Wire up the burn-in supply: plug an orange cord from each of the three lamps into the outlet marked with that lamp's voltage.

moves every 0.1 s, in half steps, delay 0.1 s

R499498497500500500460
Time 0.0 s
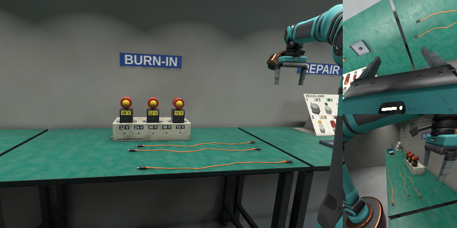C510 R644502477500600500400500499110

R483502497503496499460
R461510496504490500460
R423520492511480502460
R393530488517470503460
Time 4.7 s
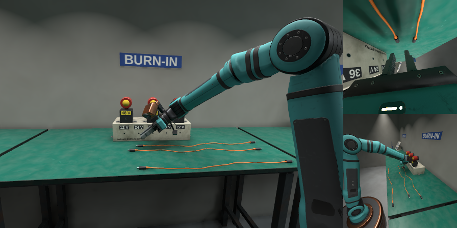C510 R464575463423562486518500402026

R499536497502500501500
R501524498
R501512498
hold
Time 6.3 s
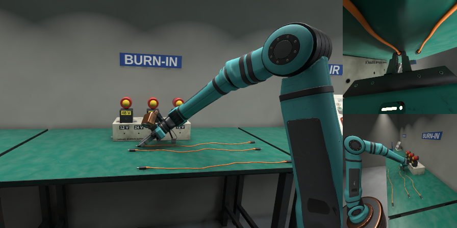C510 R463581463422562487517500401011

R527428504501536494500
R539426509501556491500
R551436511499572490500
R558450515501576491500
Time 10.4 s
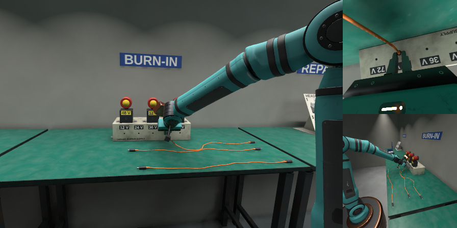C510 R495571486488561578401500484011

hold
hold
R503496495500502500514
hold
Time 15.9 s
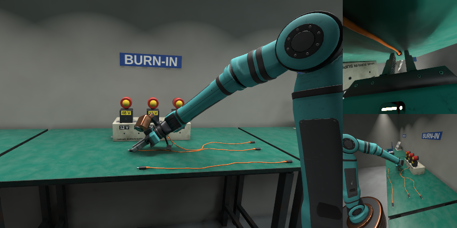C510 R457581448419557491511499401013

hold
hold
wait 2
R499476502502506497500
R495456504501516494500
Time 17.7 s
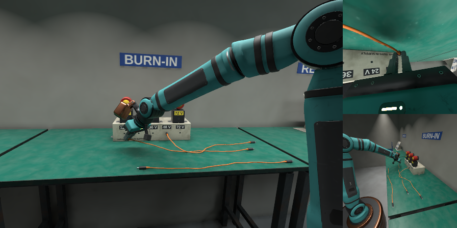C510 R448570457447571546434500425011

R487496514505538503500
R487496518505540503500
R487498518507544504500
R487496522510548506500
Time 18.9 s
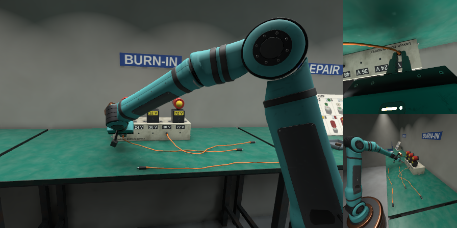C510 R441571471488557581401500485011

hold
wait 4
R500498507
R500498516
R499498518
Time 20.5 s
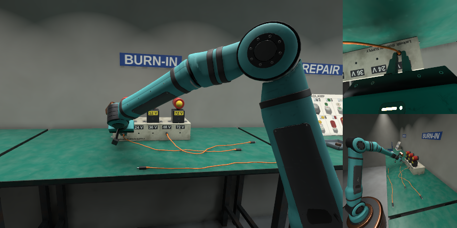C510 R440571476487558581401500484011

hold
hold
R502496501
R503498495
hold
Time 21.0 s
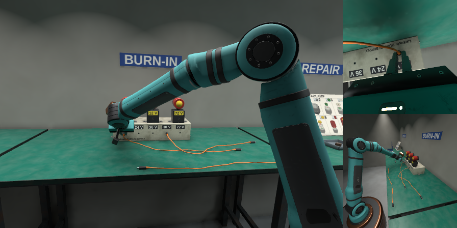C510 R440571477487557581401500484011

hold
hold
R501496498500500500500
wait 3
R502496497500500500514
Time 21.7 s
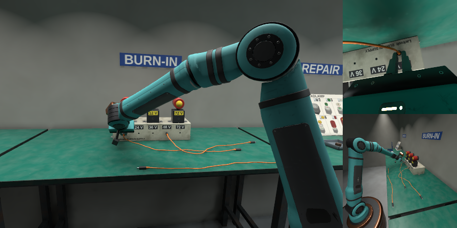C510 R440571477487557581401500484011

hold
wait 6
R503496499
R504496500500502500500
hold
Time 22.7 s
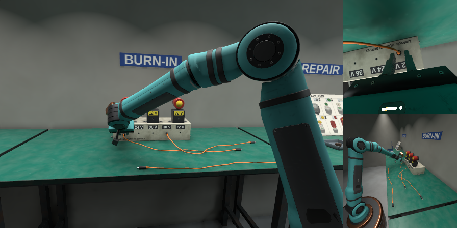C510 R440571476487557581401500484025

hold
R501498498
hold
R502496497
R506484482500496500500
R513468461498492499500
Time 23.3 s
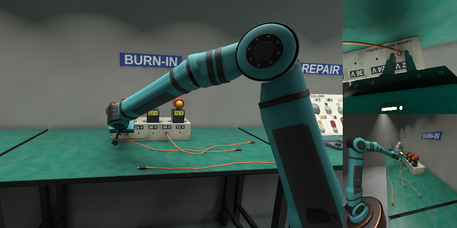C510 R440571476488557581401500485025

R527456430496476500500
R542454409491458499500
R551464400489446498500
R555474402489442496500
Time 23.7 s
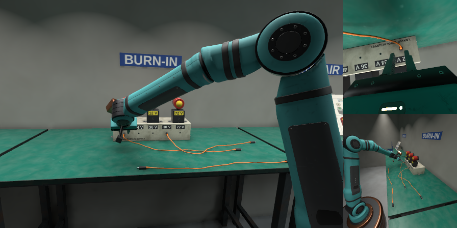C510 R446564462471561574407500463025

R550486411490444494500
R545490422491450495500
R540492431493454496500
R536494438495460497500
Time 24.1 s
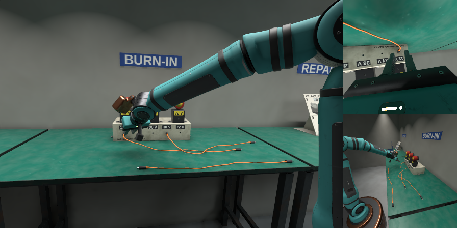C510 R454562448454565560421501438025

R535496444496462500500
R534498446496464500500
R533498447498464499500
R533496447498464499500
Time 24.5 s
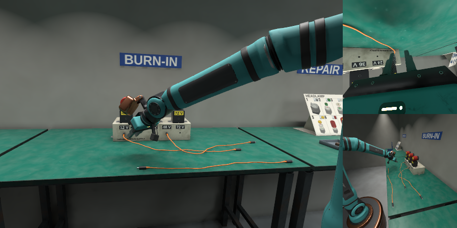C510 R460562437440567544440500420025

R533498443498462499500
R534498441498460499500
R540502435500456500500
R544502429501450503500
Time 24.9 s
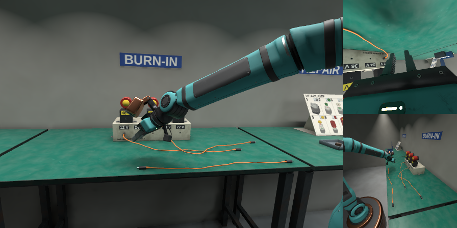C510 R466562428433567531458500409025

R549506420500442504500
R549510413500434507500
R542522420500436507500
R530532437499444506500
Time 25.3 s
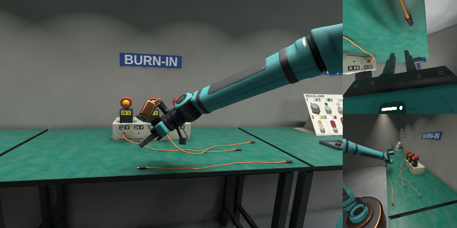C510 R474564414424565505493500400025

R516530461498460503500
R508518482
R503506490
hold
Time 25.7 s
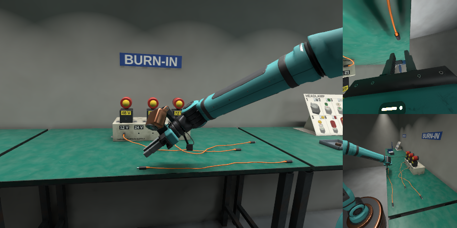C510 R477568408423563488515500401025

hold
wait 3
R500498500
hold
hold
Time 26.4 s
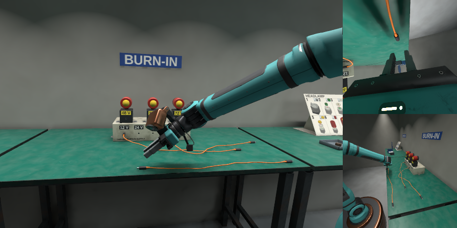C510 R477569407424563488516500401025

hold
R498522496
R493546496
R493558496
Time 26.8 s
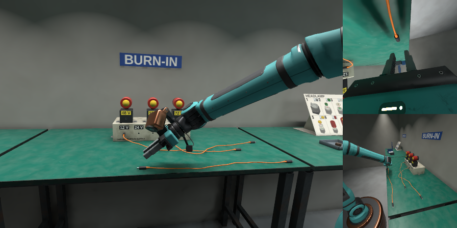C510 R476574407424563488516500401025

R495550497
R499538497
R501526498
R501512498
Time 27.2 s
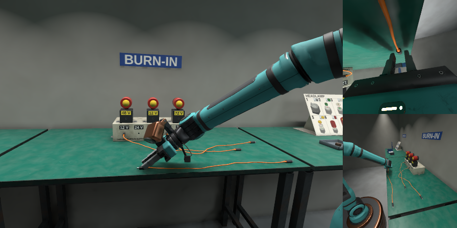C510 R475581407423563488516500401025

hold
hold
hold
R503498499500500500475
hold
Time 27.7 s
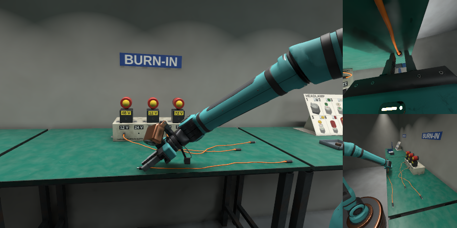C510 R475581407424563488516500401022

hold
hold
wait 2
R506474501500506500500
R514452508501514498500
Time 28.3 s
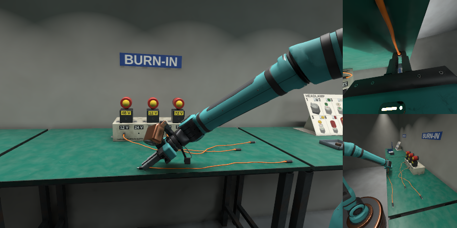C510 R476581407424563488515500401011

R531432525500532496500
R548430544501550491500
R562438564501564491500
R567450576501570491500
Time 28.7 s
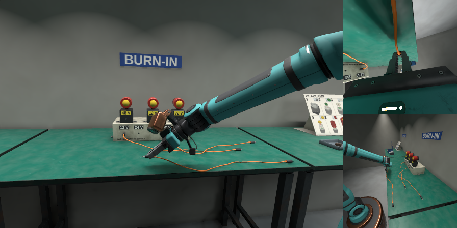C510 R483569414426567508488499401011

R569466589500570493500
R567478595501568494500
R565488598500566496500
R561494598501562498500
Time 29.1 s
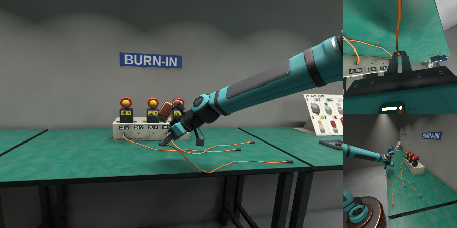C510 R496565433440570539444499417011

R555498600503560499500
R552502598504556500500
R547506595504552500500
R545510593505548503500
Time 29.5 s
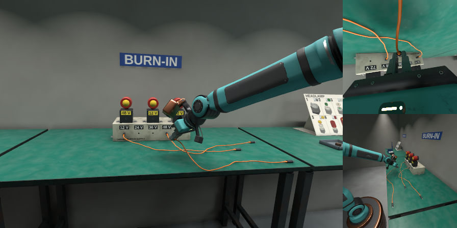C510 R504565448454569556422499437011

R542514594506548501500
R539516595506546501500
R535518599508548502500
R533520603508548502500
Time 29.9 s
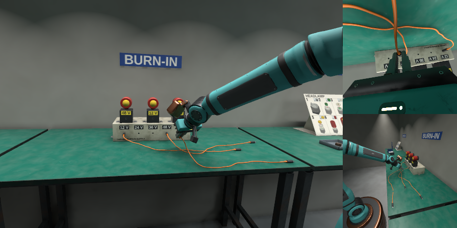C510 R512569468474566570406499466011

R525518596509542501500
R517514582507534500500
R508510553505520499500
R504504525503510499500
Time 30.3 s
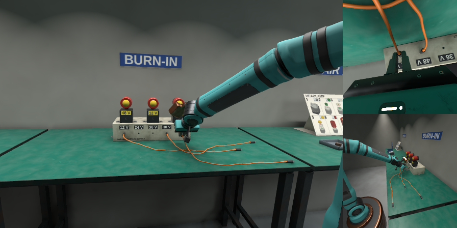C510 R515572481487564576401500483011

R503500506
hold
hold
R500498507
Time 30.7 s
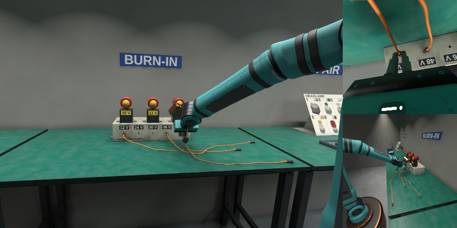C510 R515572482488563576401500484011

R498496515
R497496517
R498496515
R499496513
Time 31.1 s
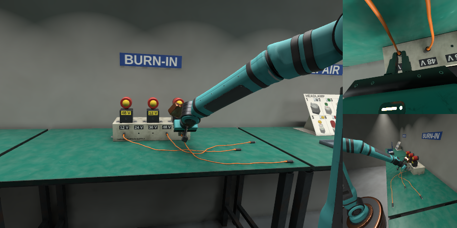C510 R514572485488564576401500484011

R499496513
R499498513
R499498513
R500498516
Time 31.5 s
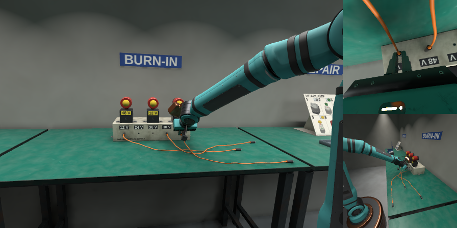C510 R514572487488564576401500485011

R499498518
R499498518502500501500
hold
hold
